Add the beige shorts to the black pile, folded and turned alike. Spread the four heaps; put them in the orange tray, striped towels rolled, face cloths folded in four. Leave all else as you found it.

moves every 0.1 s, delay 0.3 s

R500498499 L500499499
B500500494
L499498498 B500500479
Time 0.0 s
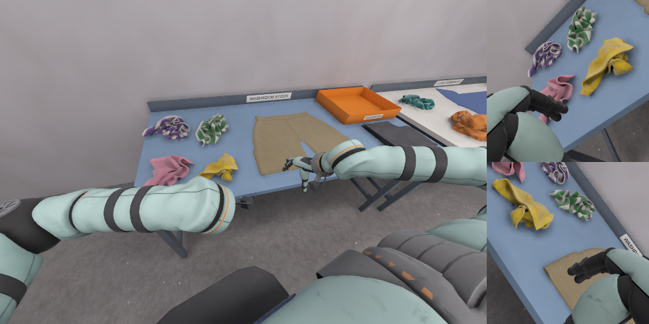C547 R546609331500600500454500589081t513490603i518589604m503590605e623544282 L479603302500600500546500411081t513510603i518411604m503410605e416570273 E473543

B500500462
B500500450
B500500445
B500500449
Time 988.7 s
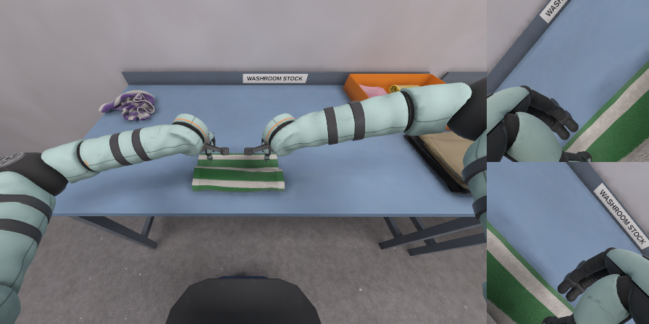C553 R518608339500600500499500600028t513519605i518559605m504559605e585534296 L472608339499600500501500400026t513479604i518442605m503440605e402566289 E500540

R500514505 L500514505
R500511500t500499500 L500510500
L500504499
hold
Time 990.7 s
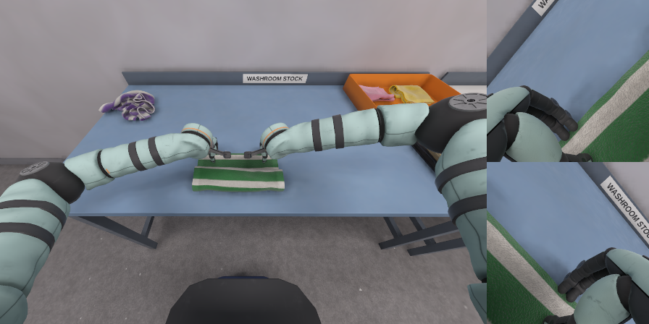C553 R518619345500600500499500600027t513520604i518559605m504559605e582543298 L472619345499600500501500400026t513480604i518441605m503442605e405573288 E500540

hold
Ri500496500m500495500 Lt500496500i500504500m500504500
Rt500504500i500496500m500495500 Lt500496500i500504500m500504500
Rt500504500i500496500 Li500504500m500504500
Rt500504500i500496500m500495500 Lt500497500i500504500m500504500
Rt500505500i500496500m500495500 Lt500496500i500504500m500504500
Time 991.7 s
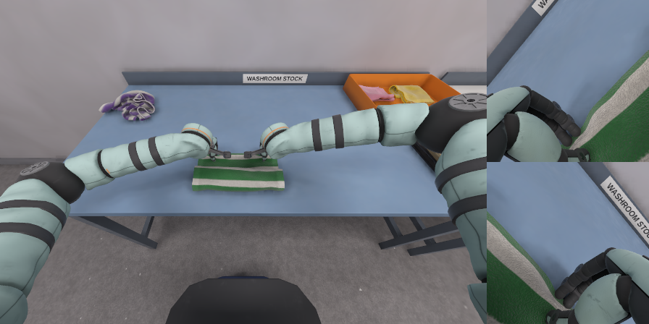C553 R518619345500600500499500600012t513526605i518550605m504550605e582543298 L472619345500600500501500400013t513475604i518449605m503450605e405573288 E500540

Rt500506499i500494499m500493499 Lt500495500i500506500m500505500
Rt500502500i500493499m500496499 Lt500495500i500506499m500505500
R501502499t500502499i500493498m500498498 Lt500495500i500507499m500506500
Lt500499500i500507498m500506500
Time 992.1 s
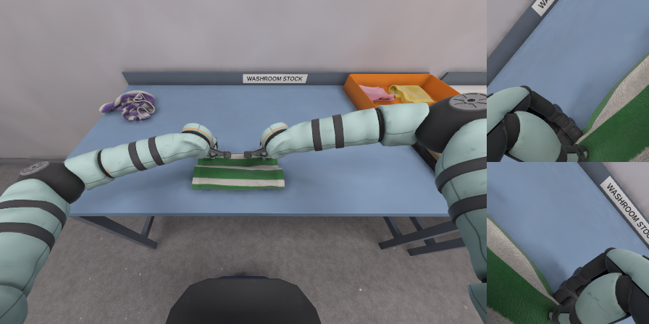C553 R518618345500600500499500600004t512530605i518546606m503546607e582543298 L472619345500600500501500400005t513471605i518453606m503454605e405573289 E500540

Rt502519494i499489496m501492496 Lt501489497i499509497m500504498
Rt504532485i497481490m501487494 Lt503473488i497518491m501510494
Rt506541475i496474484m501483491 Lt505460478i496526486m502514491
Lt506458475i496528483m502514491
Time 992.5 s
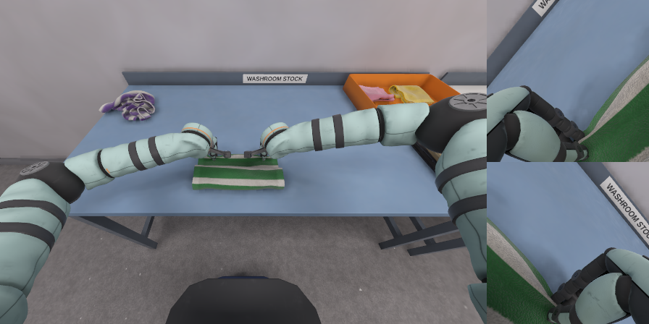C553 R518618346500600500499500600003t512529605i518543606m503545606e582543298 L472618345500600500501500400001t513471606i519456606m503457607e405573289 E500540

hold
hold
Li496528483m502513491
hold
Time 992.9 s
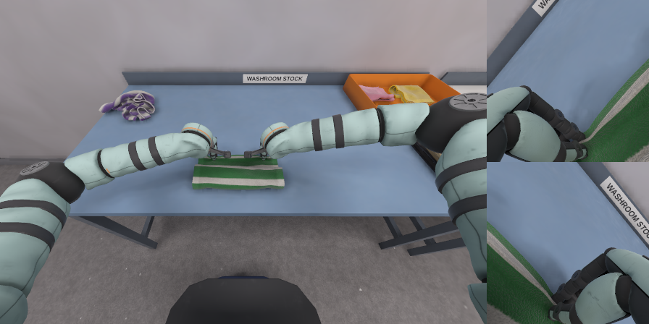C553 R518618345500600500499500600000t513531605i518542605m504544606e582543298 L472618345500600500501500400000t513469605i518458605m503460605e405573289 E500540

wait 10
R500497502499500500500 L500497502499500500500
R500493505498500500500 L500493505498500500500
R500490506497500500500m501483490 L500490506498500500500
R500488505 L500488505498500500500t506460475
R501486506499500500500 L500486506498500500500
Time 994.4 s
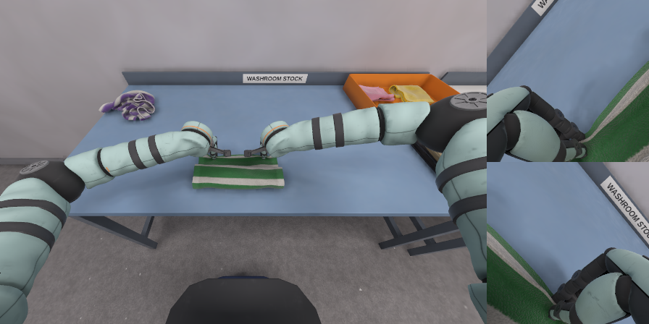C553 R518618346500600499499501600000t513532605i518542606m504544606e582543298 L472618346500600499501499400000t512468605i518457606m503460605e405572289 E500540

R501484507498500500500t506539476 L500484507
R500484509498500500500 L500484508499500500500
R500485509498500500500 L500484510498500500500
R500484509 L500484509498500500500
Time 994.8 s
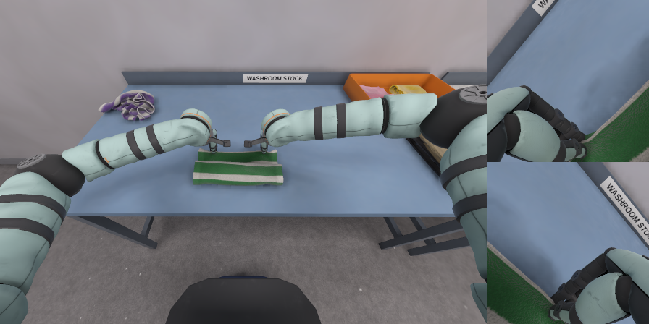C553 R518613349500600496499504600000t513532605i518542605m503544606e582540298 L472613349500600496501496400000t512468605i518457606m503460605e406569290 E500540

R500484509499500500500 L500484508499500500500
R500484508498500500500e494493501 L500484509499500500500
R500484508 L500484509499500500500
R500484508 L500484507499500500500
